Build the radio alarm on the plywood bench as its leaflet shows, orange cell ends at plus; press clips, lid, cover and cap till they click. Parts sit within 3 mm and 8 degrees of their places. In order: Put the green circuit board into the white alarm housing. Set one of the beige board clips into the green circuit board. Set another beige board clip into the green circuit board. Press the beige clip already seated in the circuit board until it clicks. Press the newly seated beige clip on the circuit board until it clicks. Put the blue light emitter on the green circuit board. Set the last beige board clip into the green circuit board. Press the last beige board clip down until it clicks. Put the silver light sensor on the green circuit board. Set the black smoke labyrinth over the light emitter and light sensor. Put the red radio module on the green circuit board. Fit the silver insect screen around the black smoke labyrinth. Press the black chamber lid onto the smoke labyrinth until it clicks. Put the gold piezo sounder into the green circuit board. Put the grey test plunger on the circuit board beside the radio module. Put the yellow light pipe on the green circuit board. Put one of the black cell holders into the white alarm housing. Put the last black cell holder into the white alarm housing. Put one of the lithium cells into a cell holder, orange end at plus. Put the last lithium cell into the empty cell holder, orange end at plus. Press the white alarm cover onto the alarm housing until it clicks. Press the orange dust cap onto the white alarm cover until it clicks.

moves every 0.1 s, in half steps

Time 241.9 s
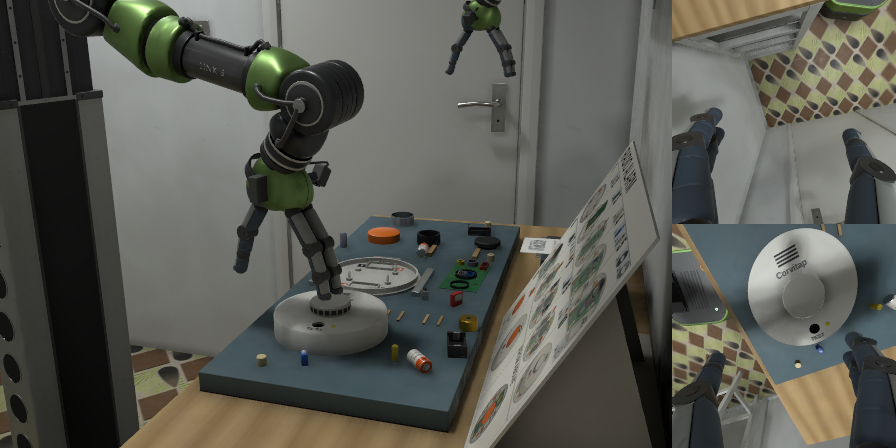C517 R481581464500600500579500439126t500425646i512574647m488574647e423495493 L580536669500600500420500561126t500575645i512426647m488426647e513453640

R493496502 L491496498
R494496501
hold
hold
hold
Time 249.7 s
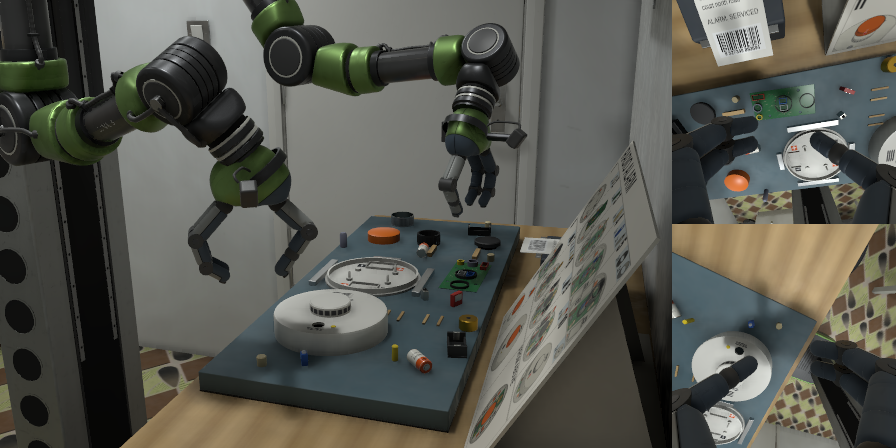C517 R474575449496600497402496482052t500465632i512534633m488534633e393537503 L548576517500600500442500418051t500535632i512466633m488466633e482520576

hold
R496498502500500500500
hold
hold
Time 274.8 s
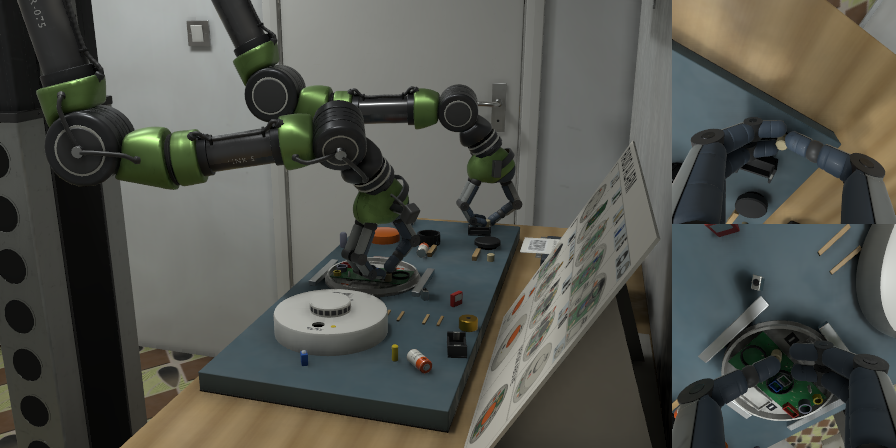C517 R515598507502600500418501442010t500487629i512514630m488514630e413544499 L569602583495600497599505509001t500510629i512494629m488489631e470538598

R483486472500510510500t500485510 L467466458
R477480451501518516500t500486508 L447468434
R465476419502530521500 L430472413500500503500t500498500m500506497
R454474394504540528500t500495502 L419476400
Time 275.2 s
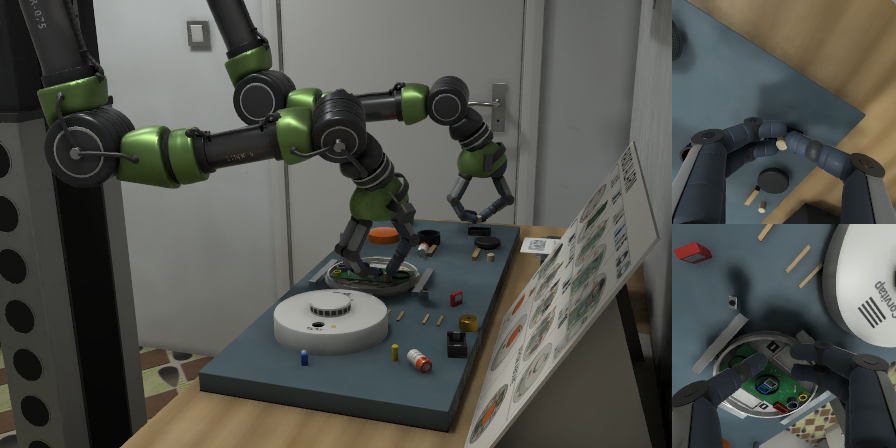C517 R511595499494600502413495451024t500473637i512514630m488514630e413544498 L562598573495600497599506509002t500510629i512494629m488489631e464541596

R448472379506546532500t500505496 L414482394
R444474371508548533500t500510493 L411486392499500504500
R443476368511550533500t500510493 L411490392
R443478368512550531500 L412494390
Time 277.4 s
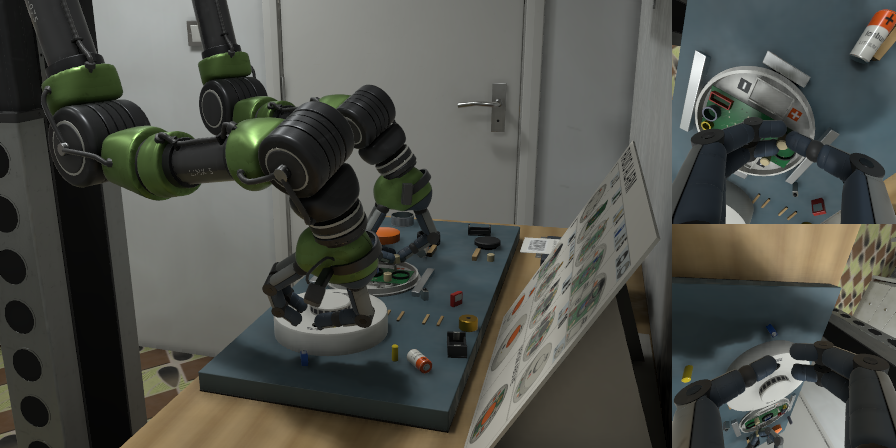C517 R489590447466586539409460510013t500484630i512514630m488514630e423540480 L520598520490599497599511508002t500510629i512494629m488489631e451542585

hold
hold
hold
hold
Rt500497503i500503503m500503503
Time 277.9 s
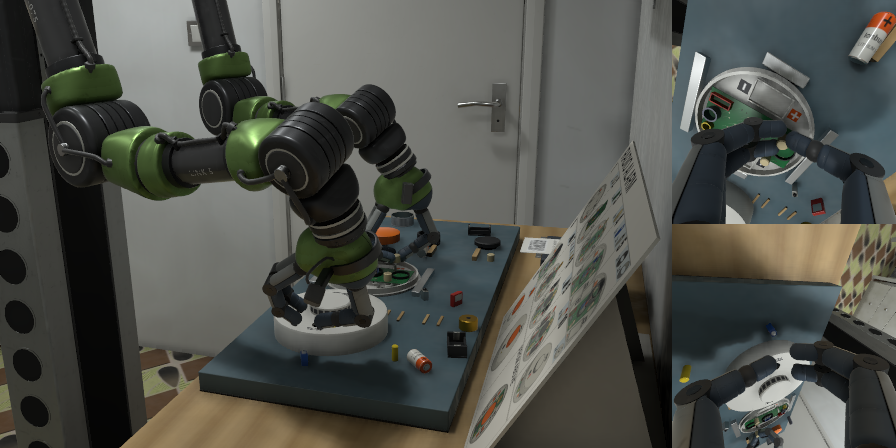C517 R488590447466586539409460510013t500484630i512514631m488514630e423540480 L521597521490599497599511508002t500510629i512494629m488489631e451542585

Rt500483513i500517513m500517513
Rt500461518i500539518m500539518
Rt500449512i500551512m500552512
Rm500539504
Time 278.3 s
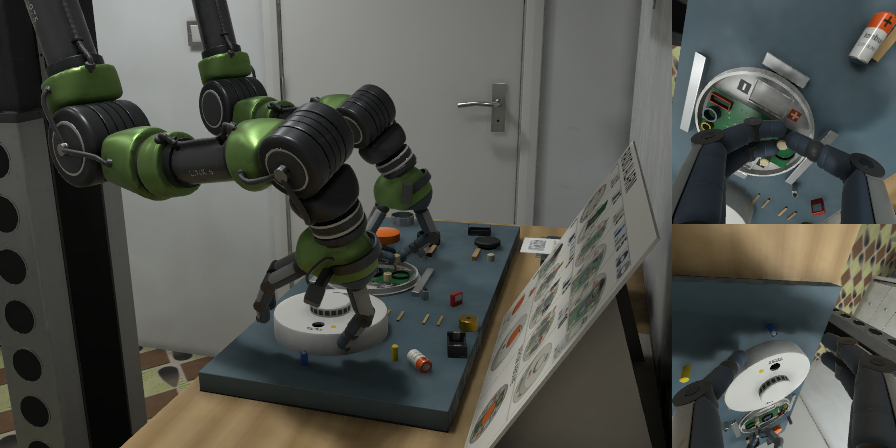C517 R488590447466586539409460510100t500441648i512558649m488558649e423540480 L521597521490599497599511508002t500510629i512494629m488489631e451542585

Rt500478498i500522498m500522498
Rt500490498i500511498m500510498
Rm500506499
hold
L499502502
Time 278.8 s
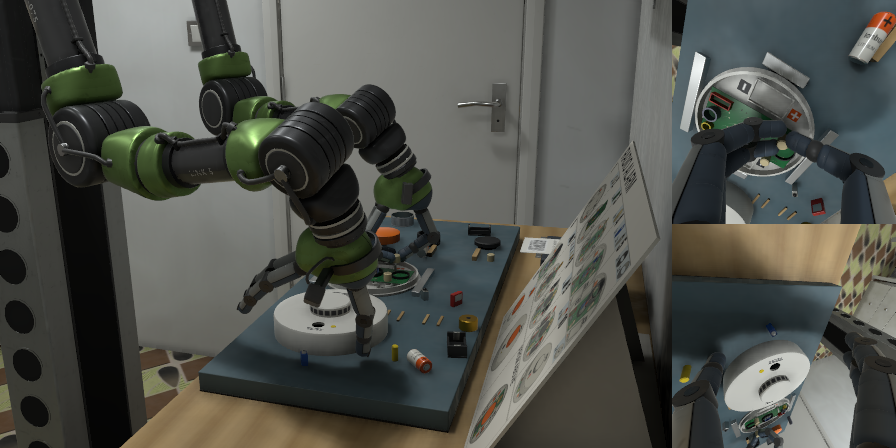C517 R488590447466586539409460510126t500425646i512574647m488574647e423540480 L521597521490599497599511508002t500510629i512494629m488489631e451542585

L496504502
L496508502
L496510502
hold
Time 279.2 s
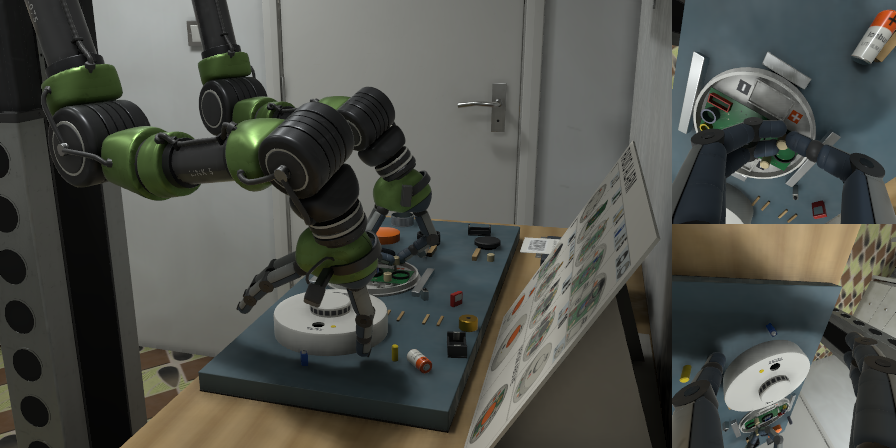C517 R488590447466586539409460510126t500425646i512574647m488574647e423540480 L520599521490599497599511508002t500510629i512494629m488489631e451543586

hold
hold
L499508502
L499512502m500504499
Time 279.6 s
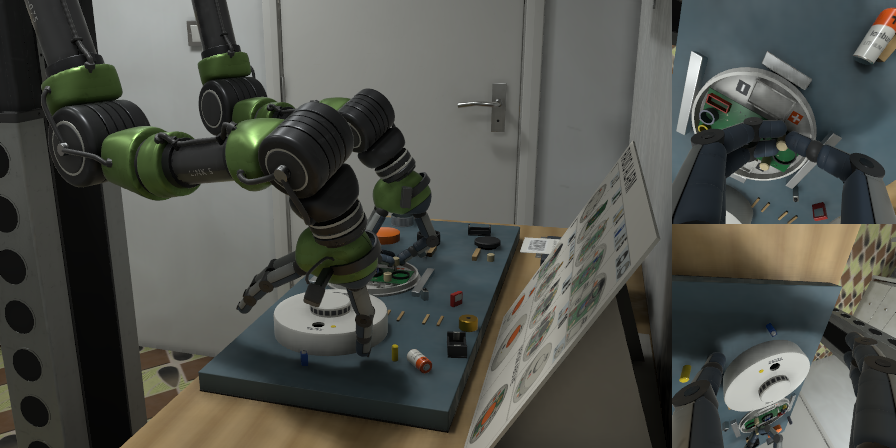C517 R488590447466586539409460510126t500425646i512574647m488574647e423540480 L520599521490599497599511508001t500510629i512494629m488489631e451543586

Lt500499500m500501500
Lt500501500i500499500m500499500
Lt500502500i500497500m500498499
Lt500504500i500496500m500497499
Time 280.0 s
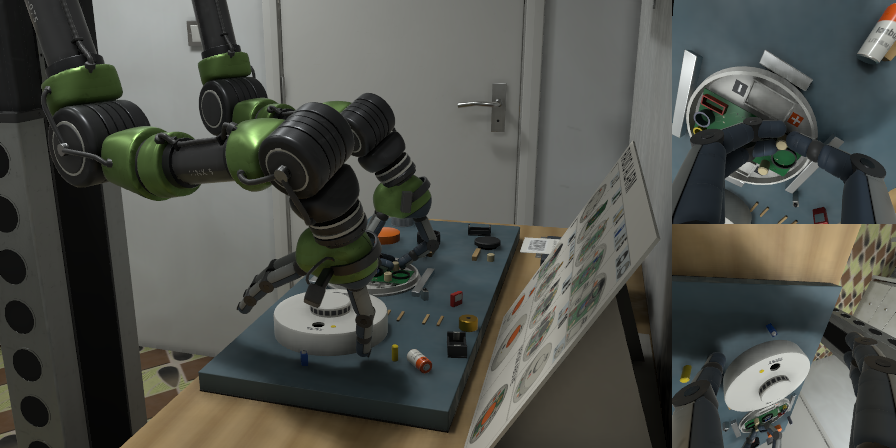C517 R489590447466586539409460510126t500425646i512574647m488574647e423540480 L520601521490599497599511508004t500511629i512493629m488487632e451543586

Li500496500
R499498502 Lm500498500
Li500497501m500499500
L499496502t500501500m500501500
L499486502i500498500m500501500
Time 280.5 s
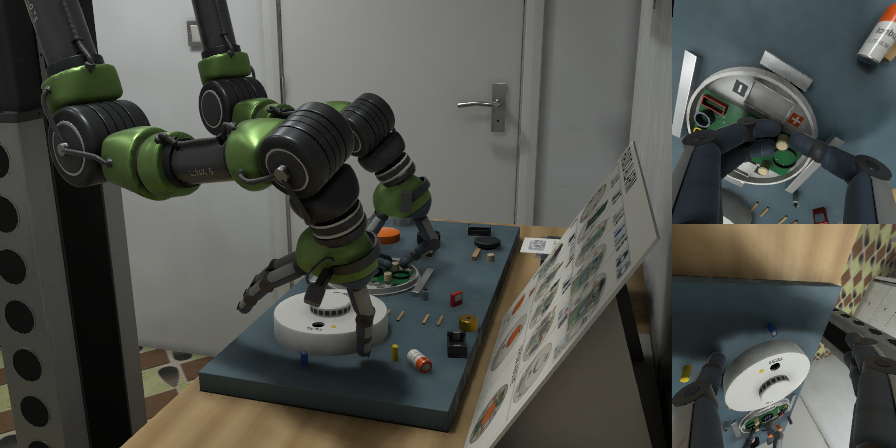C517 R489590447466586539409460510126t500425646i512574647m488574647e423540480 L520601521490599497599511508011t500514629i512488630m488485631e451543586

R499500502 L496476502500500497500
R499502502 L491476498500500493500i500499500
L485484494504500488500
R499502502 L480490490505500484500i500499501
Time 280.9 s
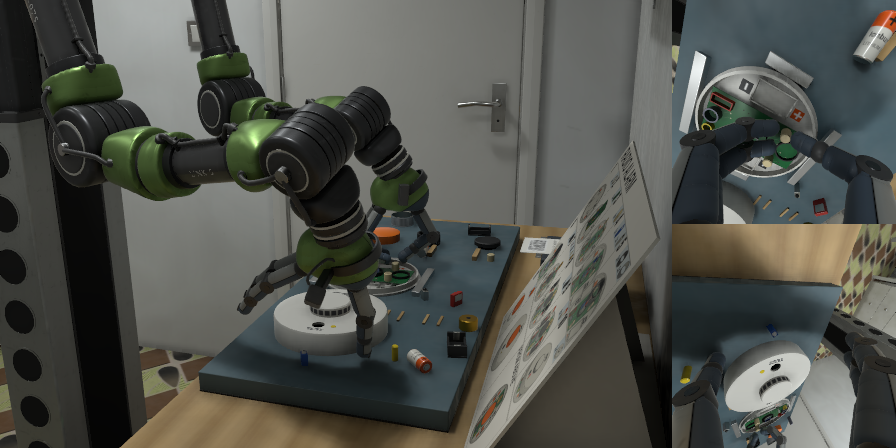C517 R489590447466586539409460510126t500425646i512574647m488574647e423540480 L519598520492600497599508508011t500515629i512487630m488486631e450543586

R499502502 L480496490506500482500
R500504503 L485500494
R500504503 L492504497
R500504503 L497510500
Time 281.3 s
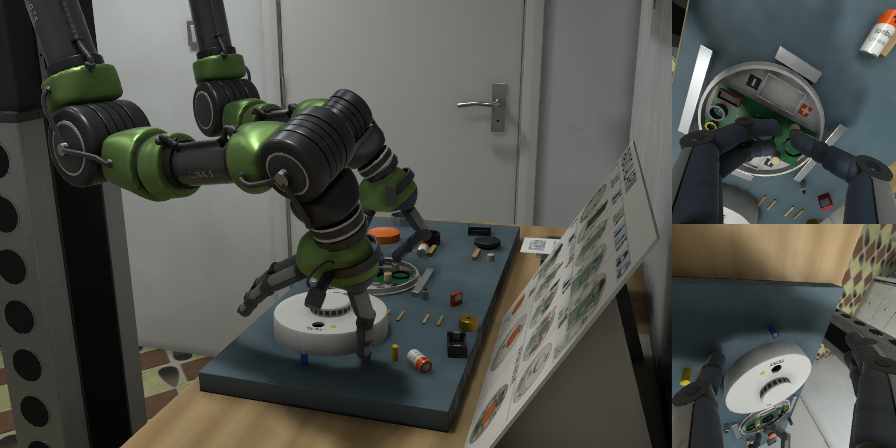C517 R489591447466586539409460510126t500425646i512574647m488574647e423540480 L517597519500600500600500508012t500515629i512486631m488486631e447543587

R499504502 L499514502
R499504502 L499520502
R499504502 L499524502
R499504502 L498530503t500502502
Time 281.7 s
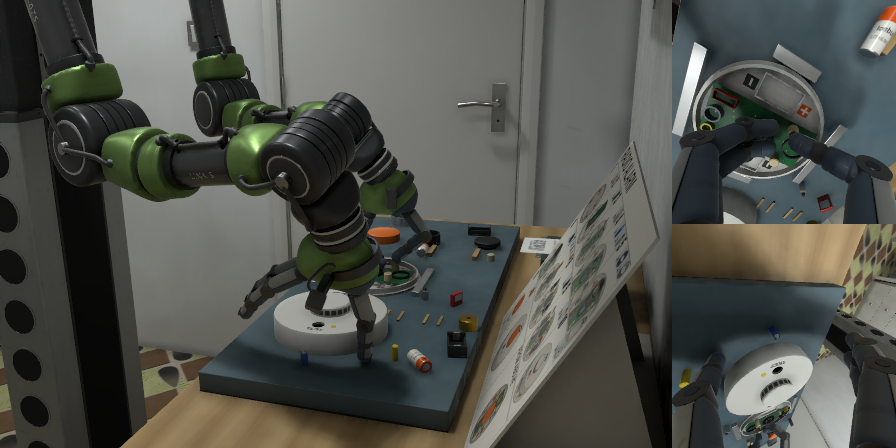C517 R489592447466586539409460510126t500425646i512574647m488574647e423540480 L518599519501600499600499508009t500512626i512486631m488486631e447543586

R499504502t500504500i500496500m500495500 L498532503t500504504
R499504502t500512500i500488500m500488500 Lt500505505
R500504500i500488500m500489500 Lt500507507
R500504500t500511499i500489499m500489499 Lt500508509
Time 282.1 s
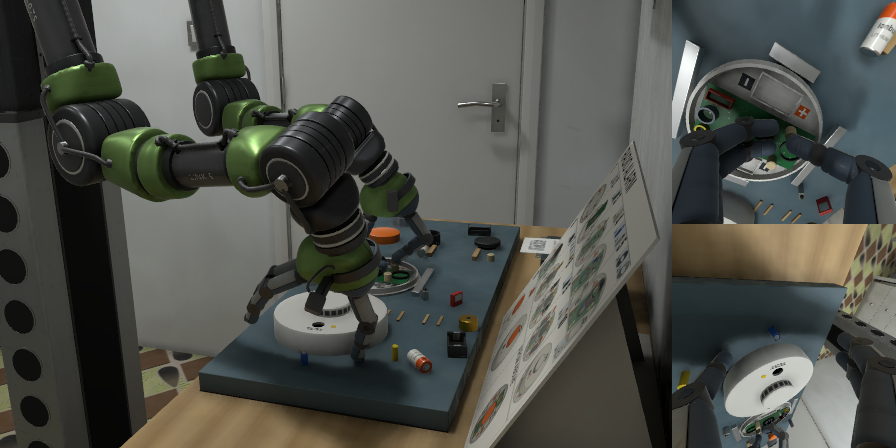C517 R489592447466586539409460510112t500435646i512564647m488564647e423540480 L518599519502600499600498508007t500511624i512486631m488486631e448543586

R500504500t500511500i500489500m500489500 Lt500510510
R500504500t500511500i500489500m500489500 Lt500511511
R500504500t500512500i500488500m500488500 Lt500512512
Rt500511500i500489500m500489500 Lt500513512
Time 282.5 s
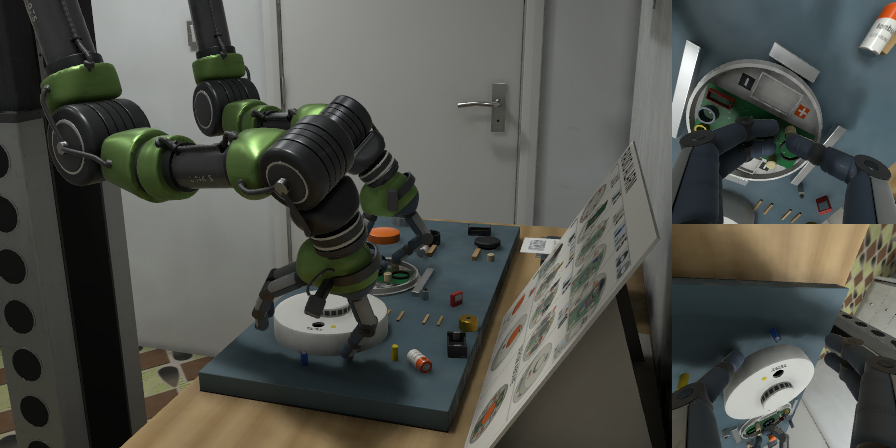C517 R488593447466586539409460510086t500448646i512551647m488551647e423540480 L518599519502600499600498508007t500510625i512486631m488486631e448543586

R502502501t500511500i500488500m500488500 Lt500515512
R502502501t500512500i500488500m500488500 Lt500516512
Rt500512500i500488500m500488500 L493530502t500517512
R501502498t500512500i500488500m500488500
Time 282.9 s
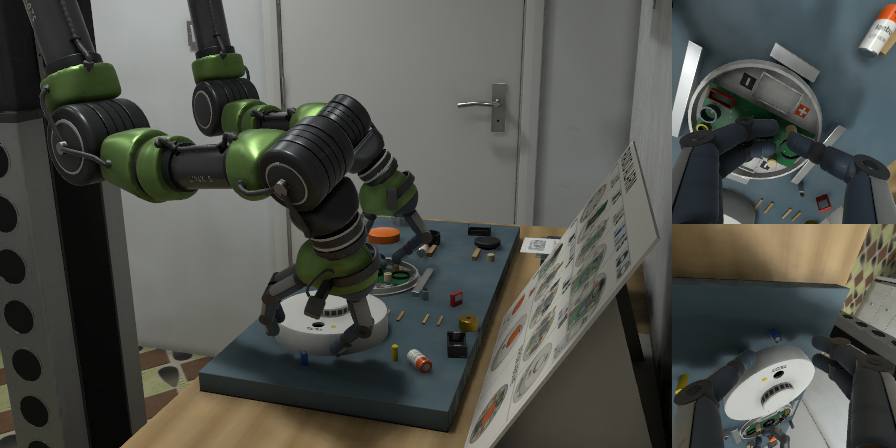C517 R488593447466586539409460510061t500460646i512538647m488538647e423540480 L518599519502600499600498509008t500511627i512486631m488486631e448543586

R501502498t500512500i500488500m500488500 Lt500517511
R501502498t500512500i500488500m500488500 Lt500517511
Rt500513500i500487500m500487500 Lt500517511
Rt500506500i500495500m500495500 Lt500518511
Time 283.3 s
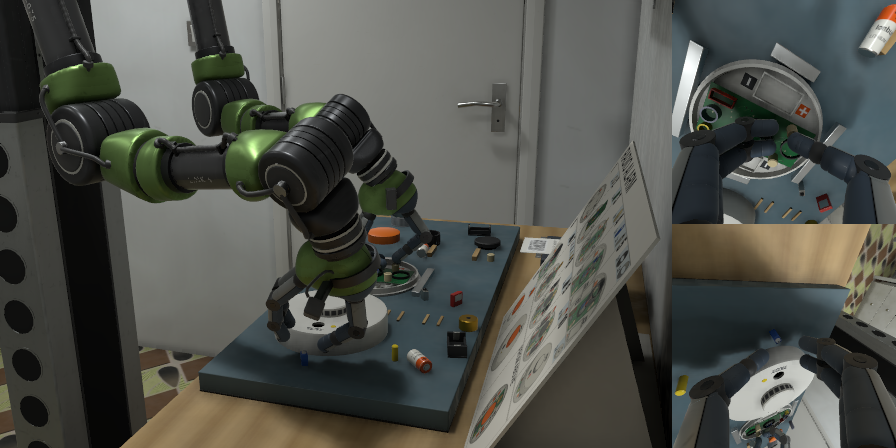C517 R488594447467586539409460510029t500477646i512522647m488523647e423540480 L518599519502600499600498509009t500512627i512486631m488486631e448543586

Rt500505499i500496499m500496499
Rt500504500i500496500m500496500 Lt500518511
Rt500503499i500498499m500498499 Lt500518511
Rt500505498i500496499m500496499
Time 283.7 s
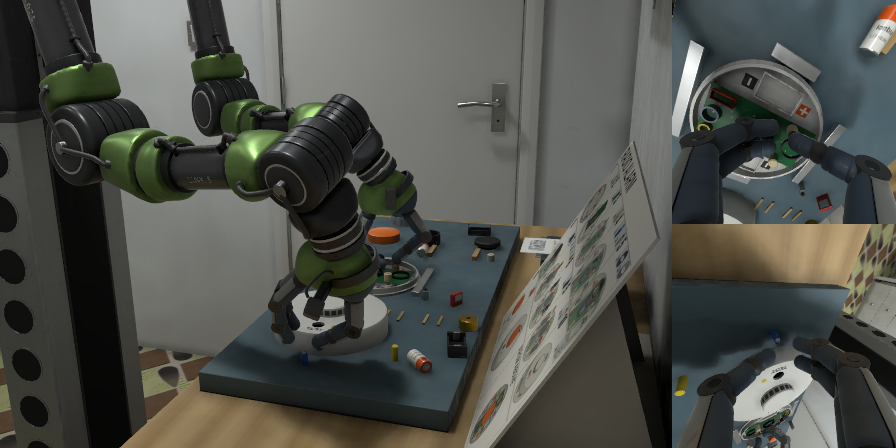C517 R488594447467586539409460510017t500483645i512517646m488517646e423540480 L518599519503600499600498509010t500513627i512486631m488486631e448543586

Rt500501500i500499500m500499500 Lt500519511
R504502498t500503500i500498500m500498500
R507502498t500504499i500496499m500496499
Rt500499500i500501500m500501500
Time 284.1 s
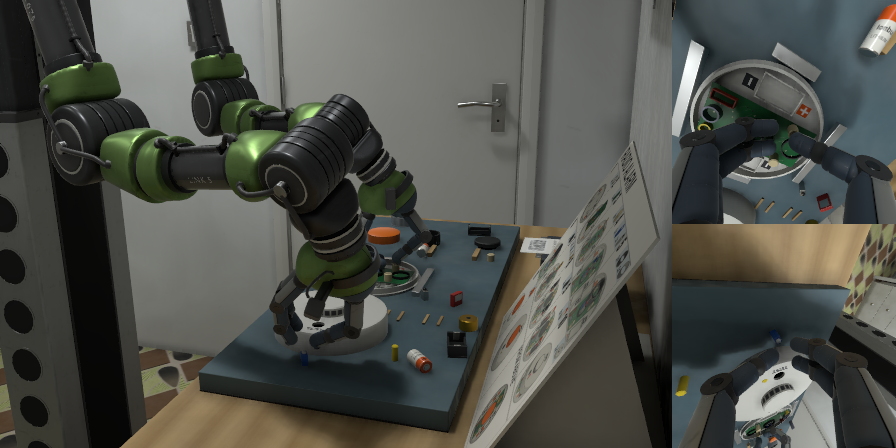C517 R489594447467586539409460510011t500487644i512514646m488514646e423540480 L518599518503600499600497509010t500513628i512486631m488486631e448543586

Rt500501500i500498500m500498500
Rt500498501i500502501m500502501
R503502500t500502500i500498500m500498500
Rt500498501i500500501m500500501 Lt500519511
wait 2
R503492500500482500500 L499516504501498506500
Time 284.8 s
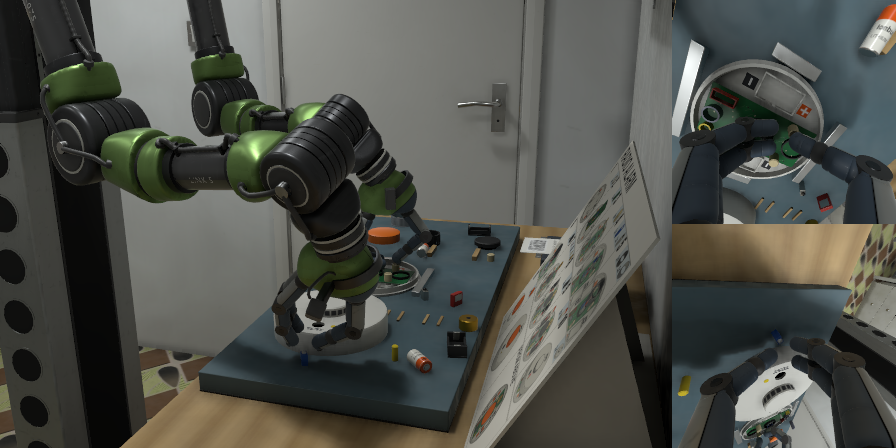C517 R489594447466586539409460510014t500484646i512515647m488515647e424540480 L518599518503600499600497509010t500514628i512486631m488486631e448543586

R504486501500462500500t500498500i500502500m500502500 L504502508501496506500
R506482502500438500500 L528494516501484506500
R505482504501420498500 L559492524501470506500
R504484505501410498500 L595492536501452506500t500505502
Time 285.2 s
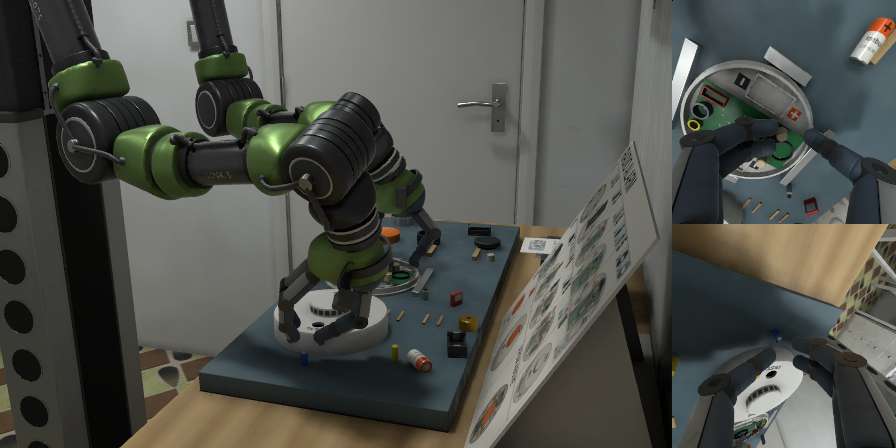C517 R489592447456586527410460481017t500483646i512517647m488517647e427539479 L523598520500600500598500518027t500530638i512486631m488485631e449543585

R501486506503404500500 L618484543501438506500t500490494
R498490506503404500500 L632488550501430506500t500486492
R497492508501404498500 L639494551501426506500t500510501i500498500m500499499
R498494506496406495500 L644502552499424504500t500497497i500497500m500498500
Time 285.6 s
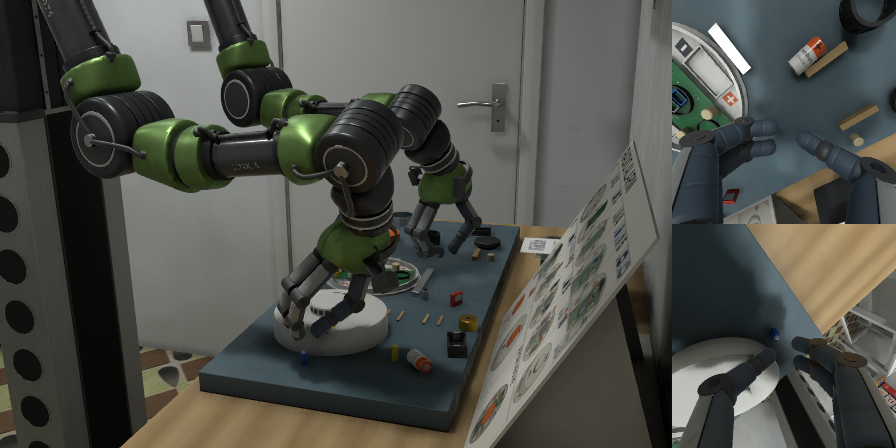C517 R489590447449586502431461439017t500482646i512517647m488517647e431537479 L543597527497600500586503552023t500526634i512485631m488485631e463537577

R498494506491406488500 L639508551499426504500m500498500
R497496508484408481500 L617516544500438503500
R494498508479410475500 L588518535500454503500
R492498507476410475500 L551514523500472500500
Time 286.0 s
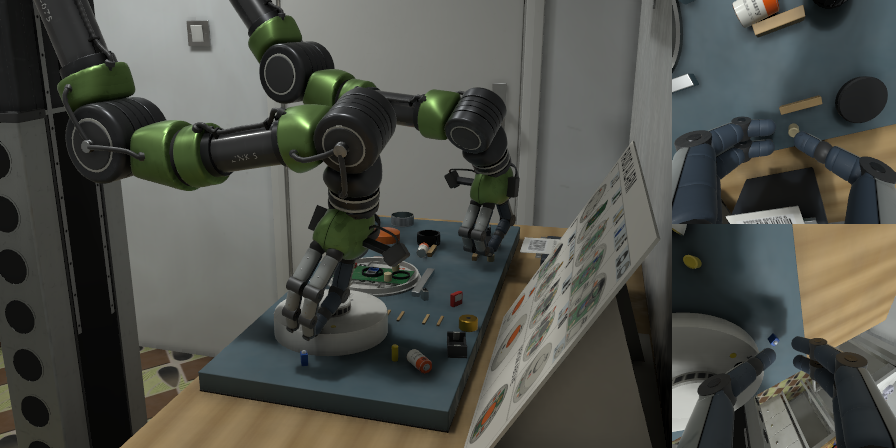C517 R489590447464589473463460416017t500482646i512517647m488517647e426540485 L561600533494600498565505576017t500518630i512483631m488484631e481526570

R491498506474410478500 L525508513
R491498506474408485500
R492500504474408491500
R493500502475406497500
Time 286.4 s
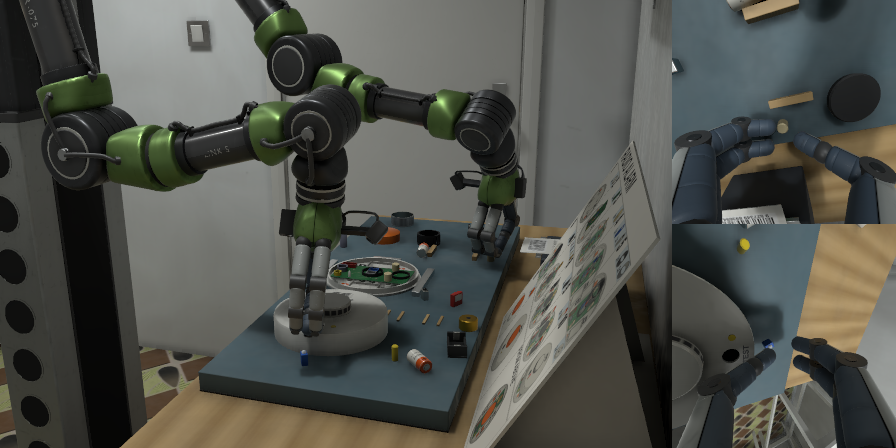C517 R489590447491586450502450414017t500482646i512517647m488517647e416544492 L563600534495600498562505579017t500518630i512483631m488484631e485523569

R495502504476406502500
R495502504477406508500
R493502502478406513500
R494500501477406518500
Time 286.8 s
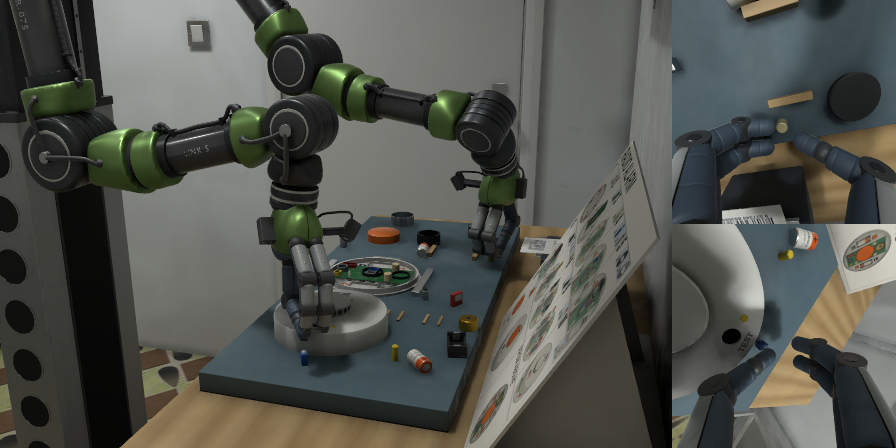C517 R489590446516579441543441432017t500482646i512517647m488517647e407545496 L563600534495600498562505579017t500518630i512483631m488484631e485523569

R494500501479406522500
R494502501482408524500
R494502498484408528500
R494502498489410532500
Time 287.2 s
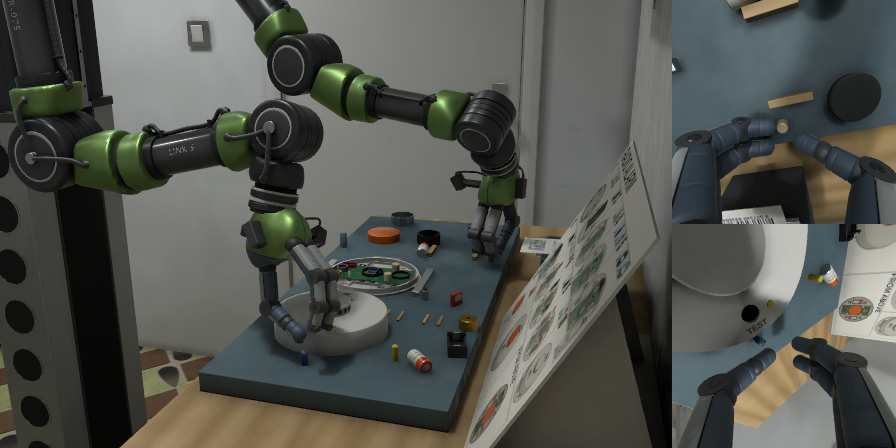C517 R489590446535577447576444468017t500482646i512517647m488517647e402546498 L563600534495600498562505579017t500518630i512483631m488484631e485523569

R497500498493410537500
R497500498499410539500
R497502498501410536500
R495502496501408526500
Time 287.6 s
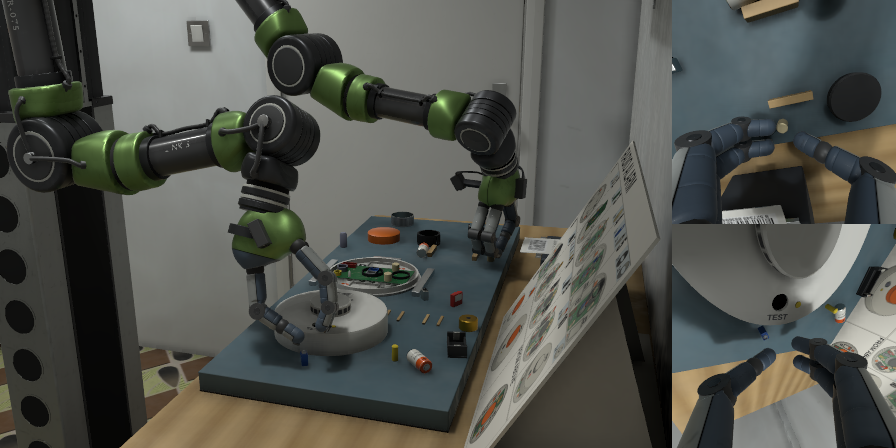C517 R489590446540583461591458504017t500482646i512517647m488517647e401546498 L563600534495600498562505579017t500518630i512483631m488484631e485523569

R495504496499406514500
R494504495497404508500
R494504495498402503500
R495504496496402502500
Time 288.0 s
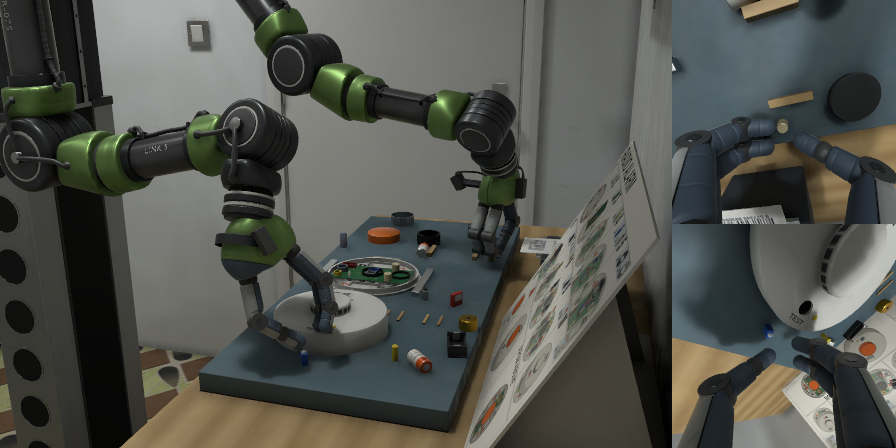C517 R489591445550586488576464553017t500482646i512517647m488517647e397546500 L563600534495600498562505579017t500518630i512483631m488484631e485523569

R496504495497402500500
R499506494497402500500 L499498502
R498508493497404500500
R496510495496416499500
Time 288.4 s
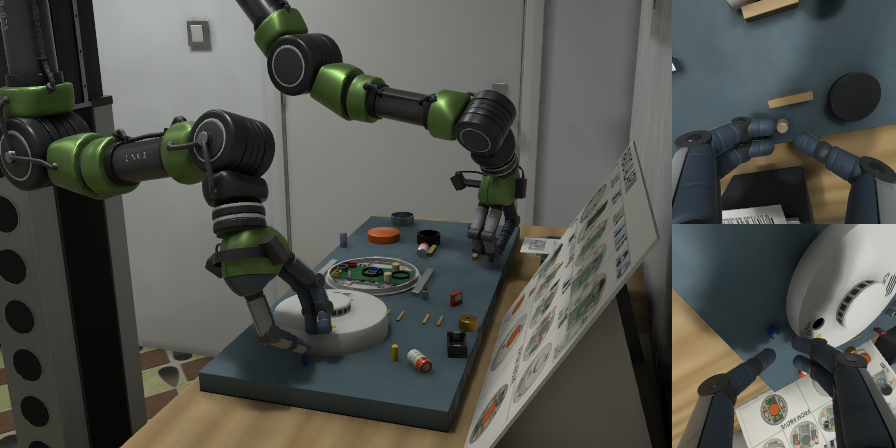C517 R489593445549586513540464584017t500482646i512517647m488517647e396546500 L563600534495600498562505579017t500518630i512483631m488484631e485523569

R498510496497432498500
R497506498497456498500
R498502499498476499500
R499500502
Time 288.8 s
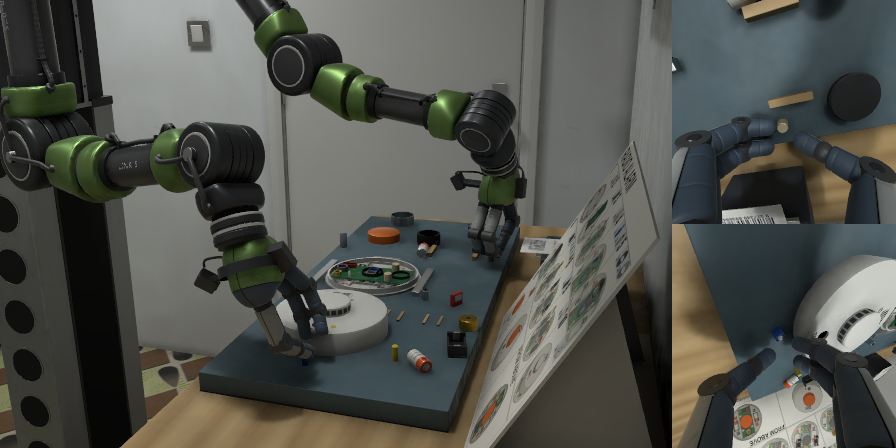C517 R488594445545586524518465592017t500482646i512517647m488517647e397546500 L563600534495600498562505579017t500518630i512483631m488484631e485523569

hold
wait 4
R496498502
R495496504
hold
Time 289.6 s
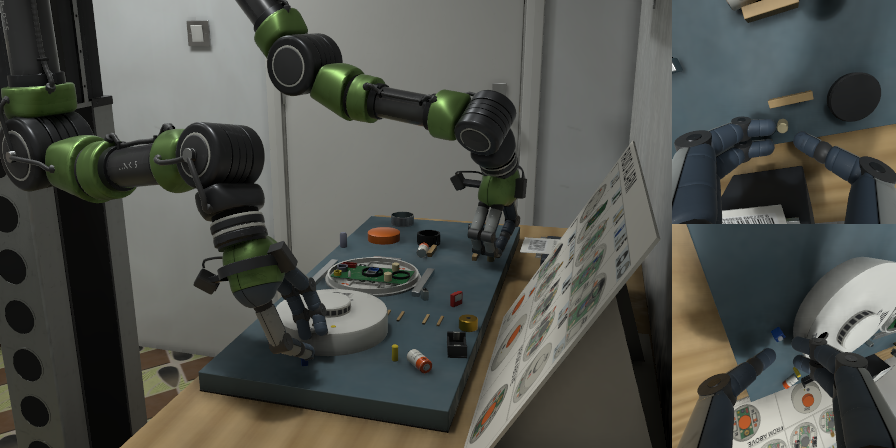C517 R488594445545586524518465592017t500482646i512517647m488517647e397546500 L563600534495600498562505579017t500518630i512483631m488484631e485523569

hold
hold
R496500502500508500500 L497504500
R495502504500516500500 L497512500
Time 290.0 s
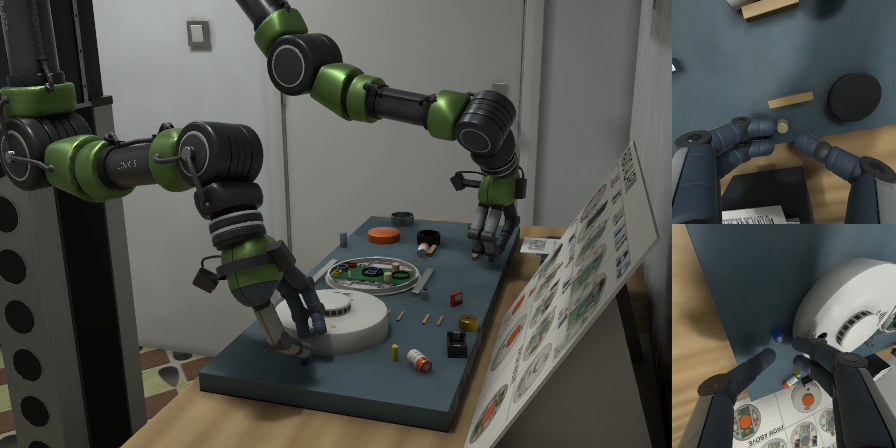C517 R488594445546586523519465592017t500482646i512517647m488517647e397546500 L563601534495600498562505579017t500518630i512483631m488484631e485523569

R495506504500522500500 L496516499
R495512504500524500500 L496516499t500495500i500504500m500505500
R498520503 Li500505500
R498524503 Lt500495500i500505500m500505500
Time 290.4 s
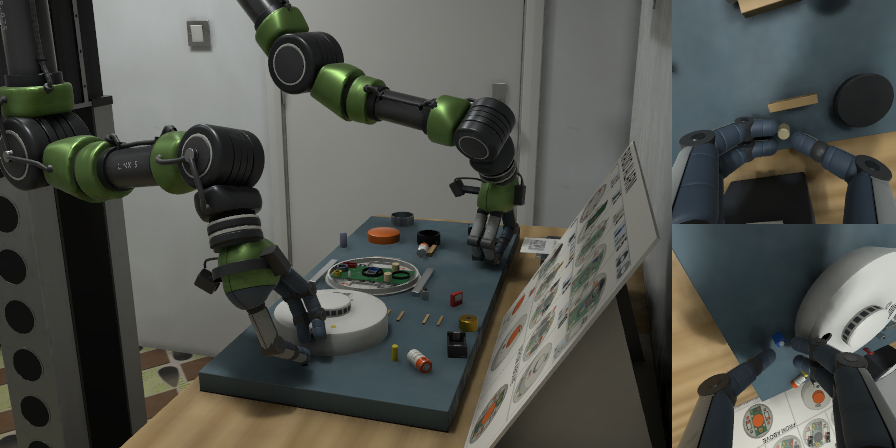C517 R488596445548586518529465589017t500482646i512515646m488517647e395546501 L562603534495600498562505579010t500514630i512487631m488488631e485522568

R498520503 Lt500495500i500505500m500505500
R498514503500502500500 Lt500495500i500505500m500505500
Lt500500499i500500499m500505500
Rt500504500i500497501m500495500 Lt500499499i500501499m500501499
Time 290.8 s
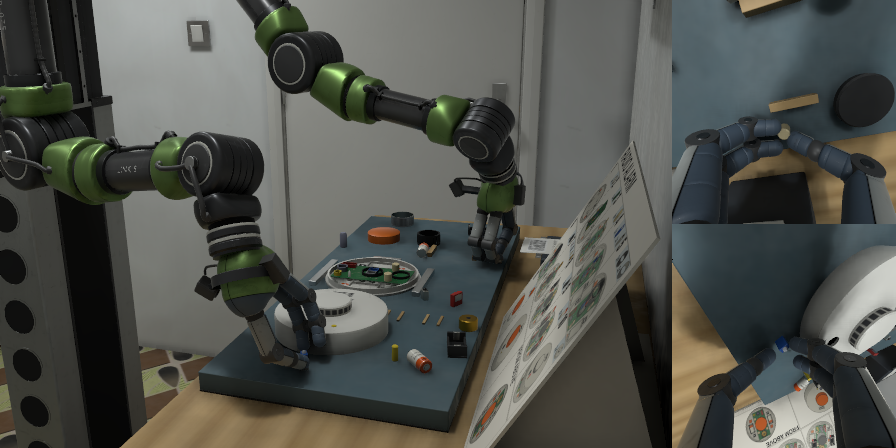C517 R487597445548586518530465589016t500482646i512514646m488517647e395546501 L562603534495600498562505579004t500512630i512488631m488493631e486522568

Rt500505500m500494500 Lt500497498i500503498m500501499
Rt500505500i500496500m500494499 Lt500495498i500505498m500501498
Rt500505500i500494500m500494500
Rt500505500i500494500m500494500
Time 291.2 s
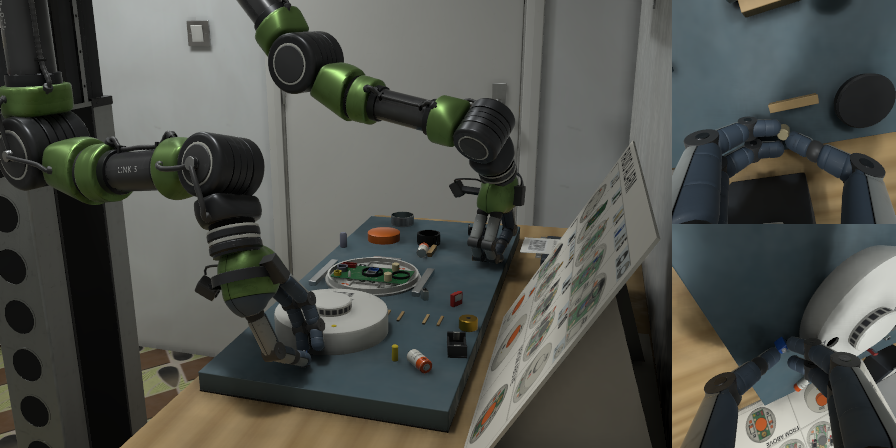C517 R487597445548586518530464589006t500488646i512511647m488510647e395546501 L562603534495600498562505579002t500510629i512488631m488494629e486522568

Rt500500499i500500499m500495500
Rt500502499i500497498m500499499 L499500502
Rt500505497i500494497m500498498
Rt500508497i500493498m500497498
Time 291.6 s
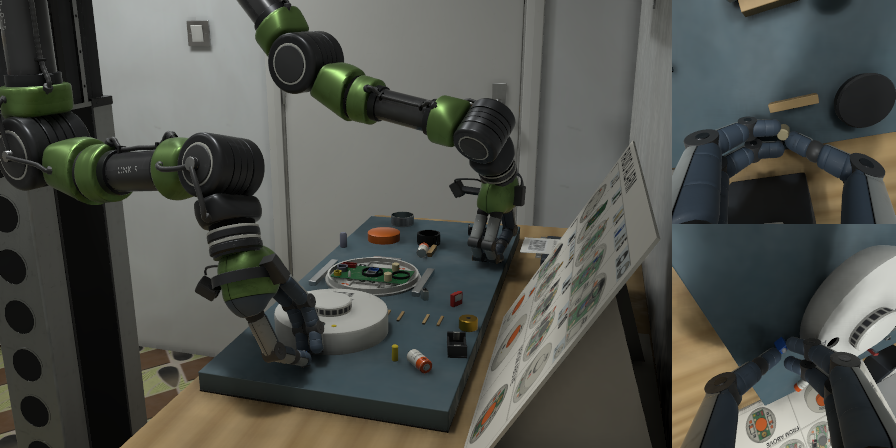C517 R487598445548586518530465589003t500489645i512511647m488506646e395546501 L562603534495600498562505579002t500510629i512488631m488494629e486522568

hold
hold
Rt500505498
hold
hold
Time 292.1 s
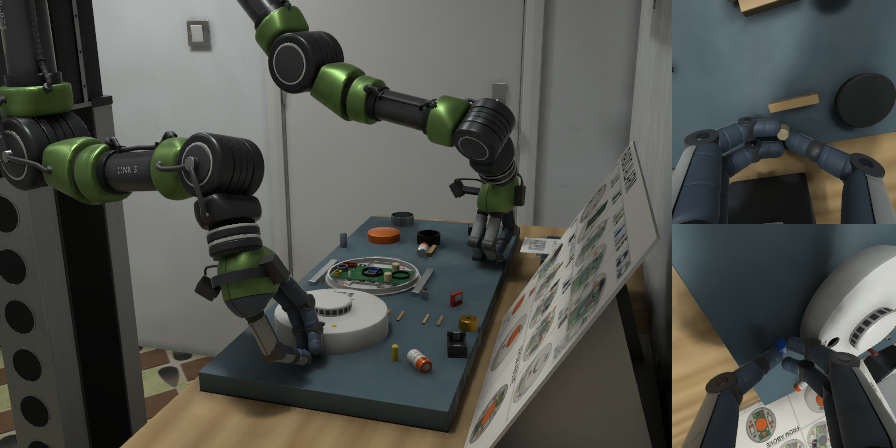C517 R487598445548586518530465589001t500490645i512512647m488504645e395546501 L562603534495600498562505579002t500510629i512488631m488494629e486522568

L490488500
L476476495499502502500
L445468484499504502500
L413468473499508502500
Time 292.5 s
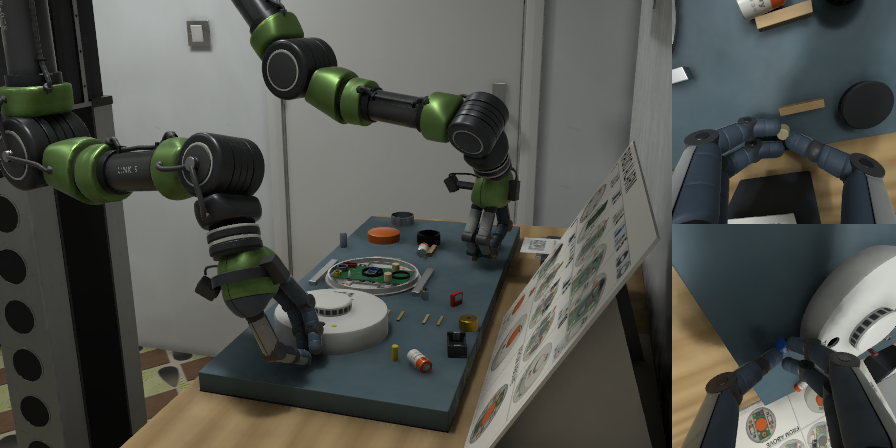C517 R487598445548586518530465589001t500490645i512512647m488504645e395546501 L558600532495600497562505578002t500510629i512488631m488494629e483525569

L386472463499512502500
L369476458498514503500
L362480455498514503500
L357484454498514503500
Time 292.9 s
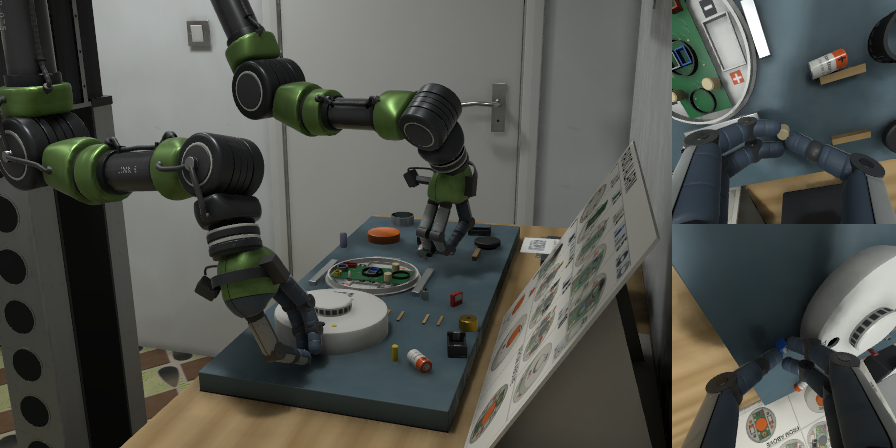C517 R487598445548586518530465589001t500490645i512512647m488504645e395546501 L539597525494600497568506573002t500510629i512488631m488494629e469534573

L357488454498514503500
L357492454496514505500
L359496452496514505500
L365500454496514505500t500498499i500506497
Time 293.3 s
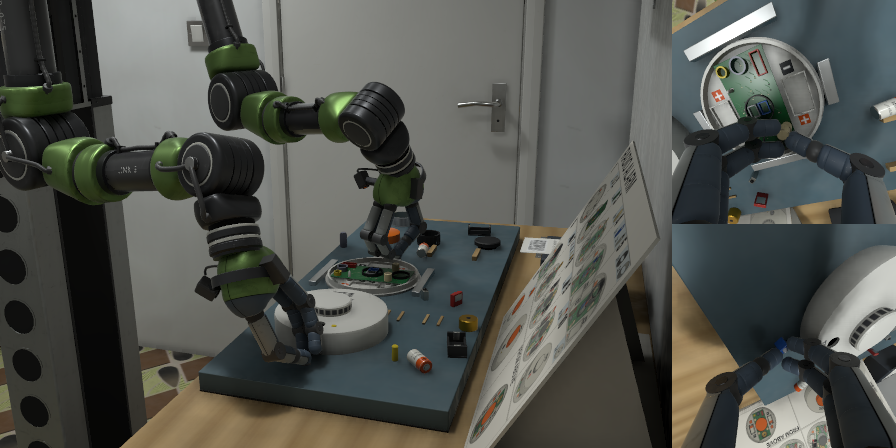C517 R487598445548586518530465589001t500490645i512512647m488504645e395546501 L517595518492600496573508568002t500510629i512488631m488494629e457539576

L384508461498512503500
L409512472498510503500
L443512483
Rt500504499i500491497 L470508493
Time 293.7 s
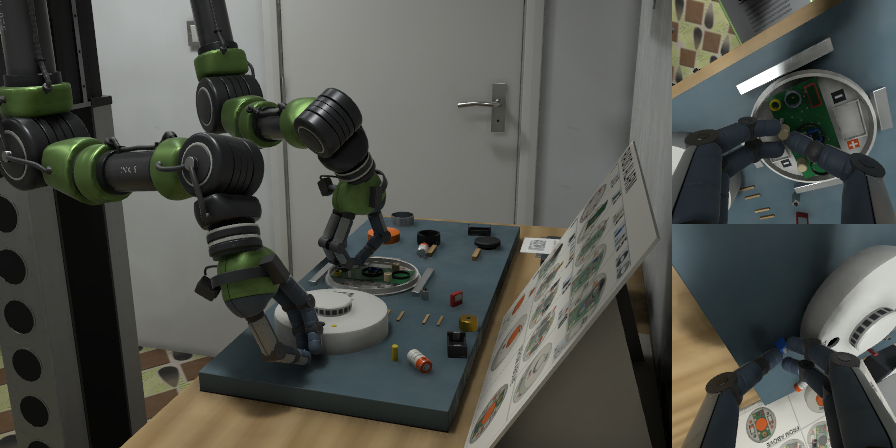C517 R487598445548586518530465589001t500490645i512512647m488504645e395546501 L504597513491599496576510564002t500510629i512489631m488494629e450541578

hold
hold
hold
hold
L499504502500502500500
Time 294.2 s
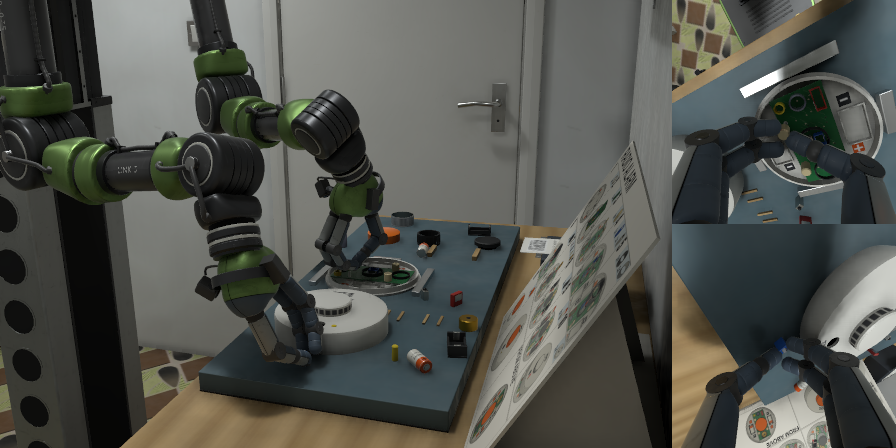C517 R487598445548586518530465589001t500489645i512511647m488504645e395546501 L503597513490599495576510564002t500510629i512489631m488494629e450541578

L500510500
L500510500
hold
L499502502
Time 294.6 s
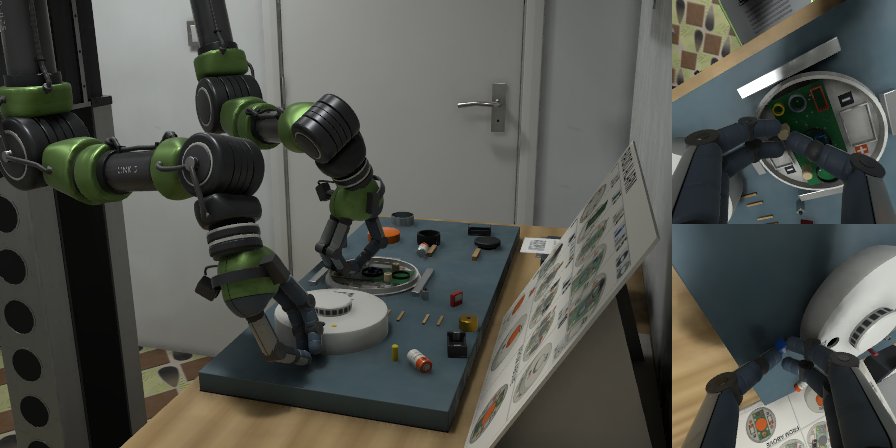C517 R487598445548586518530465589001t500489645i512511647m488504645e395546501 L503599513490599496577510563002t500510629i512489631m488494629e450541578

hold
hold
hold
L499504502
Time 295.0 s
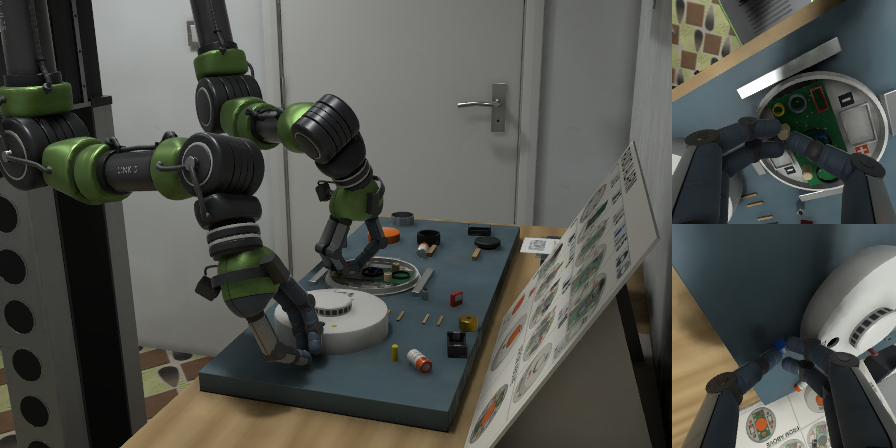C517 R487598445548586518530465589001t500489645i512511647m488504645e395546501 L503599513490599496577510563002t500510629i512489631m488494629e450541578

L499506502t500498499i500504498
L499506502t500499500i500501499
Lt500501500i500499500m500499500
Lt500502500i500498500m500498500
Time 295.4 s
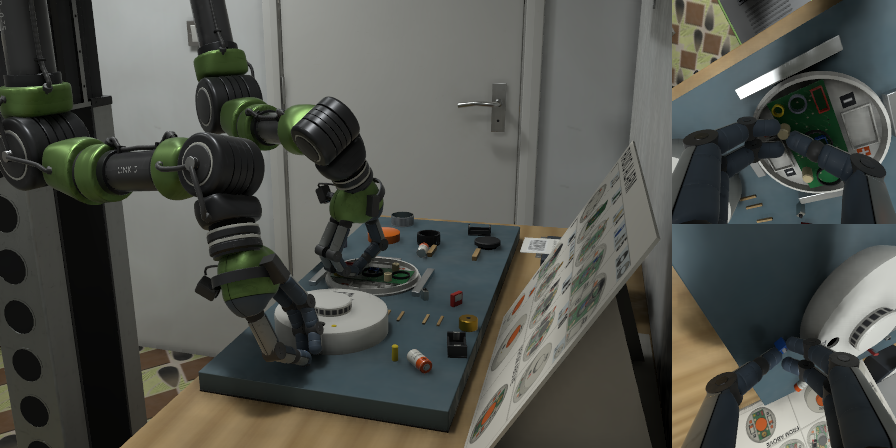C517 R487598445548586518530465589001t500489645i512511647m488504645e395546501 L503600513490599496577510563004t500511630i512488631m488493629e450541578

Lt500504500i500497500m500496500
Li500497500m500496500
L500500503i500498500m500496500
Li500500499m500497501
L500498503i500501500
